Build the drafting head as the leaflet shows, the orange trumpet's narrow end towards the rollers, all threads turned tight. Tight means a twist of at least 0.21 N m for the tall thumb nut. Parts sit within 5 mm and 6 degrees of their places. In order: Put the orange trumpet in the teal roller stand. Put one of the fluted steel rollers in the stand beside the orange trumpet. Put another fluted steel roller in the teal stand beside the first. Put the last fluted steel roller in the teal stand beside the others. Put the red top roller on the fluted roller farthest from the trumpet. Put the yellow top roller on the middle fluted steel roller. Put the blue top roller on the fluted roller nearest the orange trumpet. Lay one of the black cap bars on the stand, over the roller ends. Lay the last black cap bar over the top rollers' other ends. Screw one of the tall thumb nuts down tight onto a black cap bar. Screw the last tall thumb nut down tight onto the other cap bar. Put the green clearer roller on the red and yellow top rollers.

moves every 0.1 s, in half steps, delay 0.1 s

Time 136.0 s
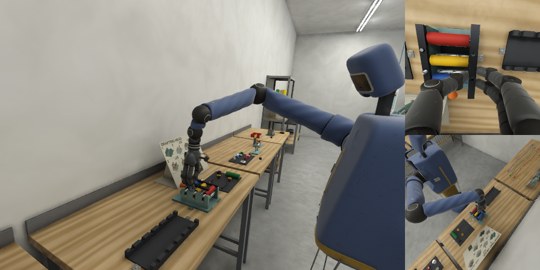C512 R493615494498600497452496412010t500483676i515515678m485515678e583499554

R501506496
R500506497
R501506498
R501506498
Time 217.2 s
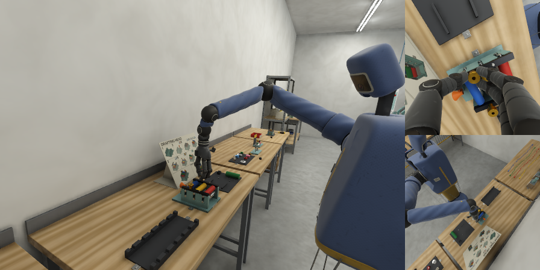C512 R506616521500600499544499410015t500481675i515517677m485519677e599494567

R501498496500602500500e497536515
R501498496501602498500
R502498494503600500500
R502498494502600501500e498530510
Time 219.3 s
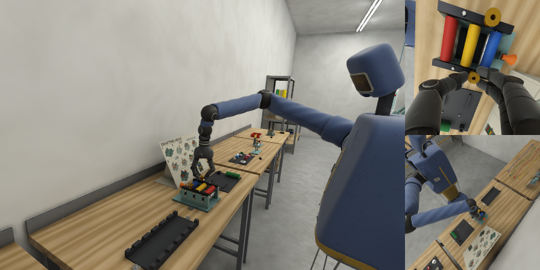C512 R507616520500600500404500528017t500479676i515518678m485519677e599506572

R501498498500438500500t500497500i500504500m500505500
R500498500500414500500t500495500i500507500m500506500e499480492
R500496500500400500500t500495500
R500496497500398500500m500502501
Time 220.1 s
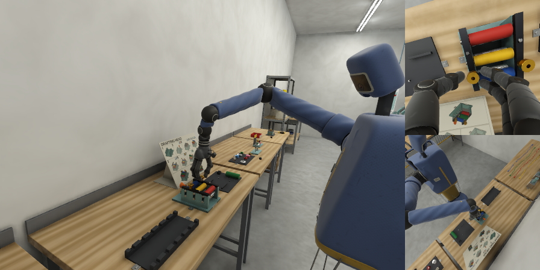C512 R506617520500600500435500424032t500472676i515526678m485526678e599496568

R498496499500396500500
R500496497500398500500e495470479
R500498497500396500500
R498496496502396501500
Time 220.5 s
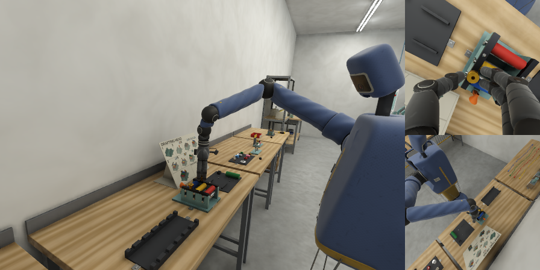C512 R506617521501600500505500400032t500472676i515526678m485526678e599490564

R498498496500396500500e496468475
R500496497500396500500
R500496497500396500500
R501496496500394500500e495468472
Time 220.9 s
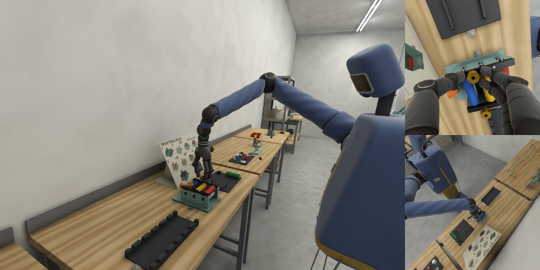C512 R506616520500600500572500430032t500472676i515526678m485526678e598482558

R499498494499394502500
R499496494499392502500e493464465
R501498496500392500500
R501496496502390501500
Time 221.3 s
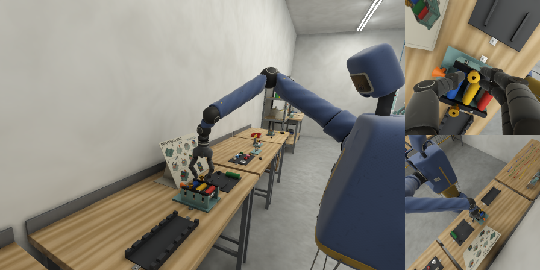C512 R506617520500600500600500500032t500472676i515526678m485526678e597474552

R502498497500390500500
R502496497500392500500e493468458
R502496497500392500500
R501496496500390500500
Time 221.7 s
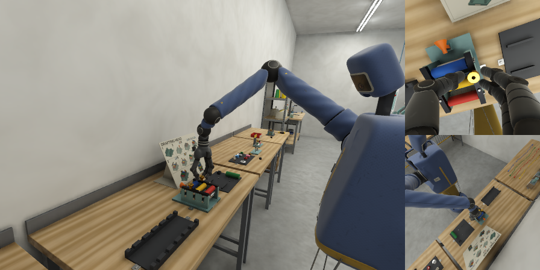C512 R506617520500600500571500571032t500472676i515526678m485526678e596467543

R501496496500390500500e489472453
R502498497500392500500
R504496498500394500500
R504496498500400500500
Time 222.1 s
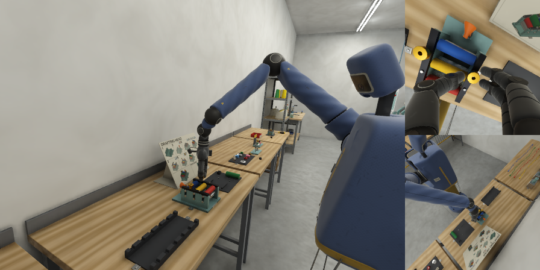C512 R506616520500600500500500600032t500472676i515526678m485526678e595459533

R503496500500430500500e493494483
R500498497500468500500
hold
hold
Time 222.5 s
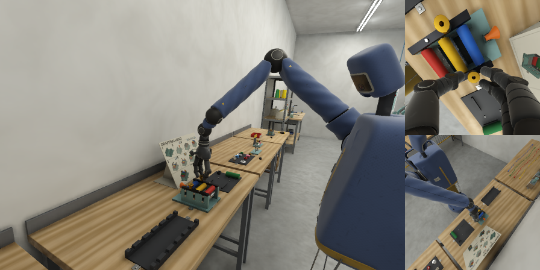C512 R506616520500600500451500587032t500472676i515526678m485526678e594456528

Ri500497500m500498500e501510513
R502496494500502500500t500509501i500489500m500490500
R503498495500506500500t500511501i500487500m500488500e502518528
R502498497500512500500t500511500i500494499m500489500e503522537
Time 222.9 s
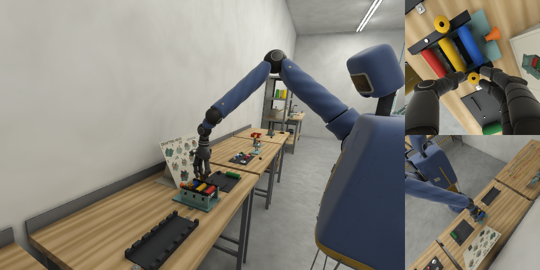C512 R506616519500600500451500587028t500473676i515523679m485524678e594457529

R500498497500528500500t500501499m500498499e506538558
R499500494500550500500t500509495i500491496m500492496e508560579
R498500496500576500500t500518491i500484493m500485493e509588605
R500500497500596500500t500523489i500480492m500481491e507586591
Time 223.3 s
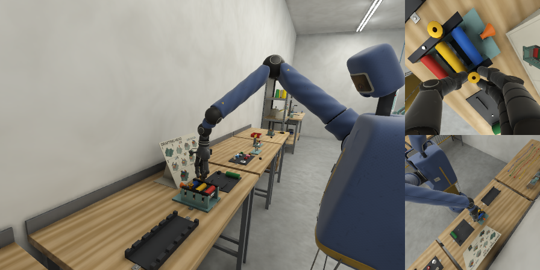C512 R506616519500600500470500595018t500479677i515519678m485520679e596464540

R500498497500606500500m500481492
R498496496501606498500t500523490i500480493m500481493
R498496496501606498500
R500498497500606500500i500480492
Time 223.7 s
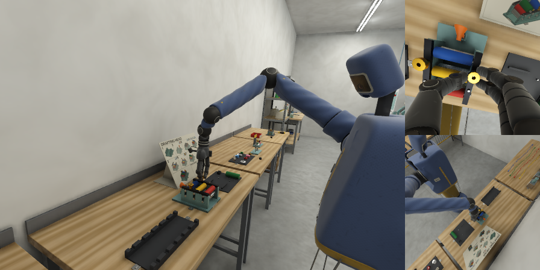C512 R506616519500600500540500592015t500480676i515518678m485518677e598477554

R500498497500606500500e498540528
R498498499500606500500
R498498499500604500500
R501498498500606500500
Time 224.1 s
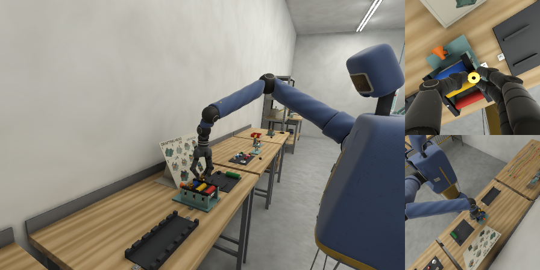C512 R505616520500600500595500530015t500480676i515517678m485518678e598487562

R501498498500606500500e498538520
R501498498500602500500e498524510
R501498498500596500500e497518508
R501498498500592500500
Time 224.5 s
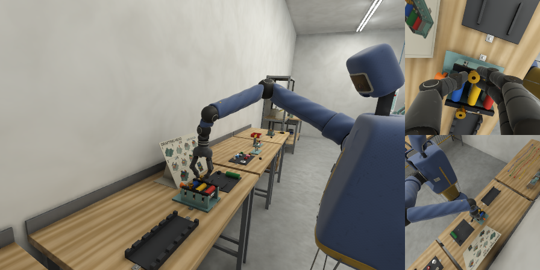C512 R505616520500600500594500466015t500480676i515517678m485518678e599491565

R501498498500596500500
R501498498501598498500e497534515
R502498497501600498500
R502498497502600501500
